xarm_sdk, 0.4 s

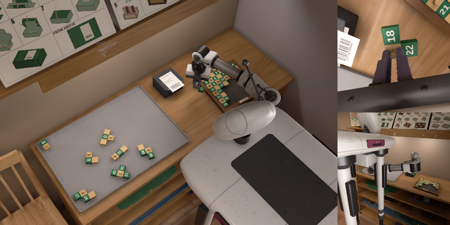R 655 -275 121, 0 1 -100, -77 -64 0, 11. Base. Camera -171 602 1593, 44 -37 -82, -62 -78 3
arm.set_servo_cartesian([654.6, -275.4, 121.0, -179.8, 0.4, -50.4])
arm.set_gripper_position(82)
base.move(0.0, 0.0, 0.0)

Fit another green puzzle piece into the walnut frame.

arm.set_servo_cartesian([622.5, -370.7, 101.0, -180.0, 0.3, -72.0])
arm.set_gripper_position(0)
base.move(0.1, 0.0, 0.0)
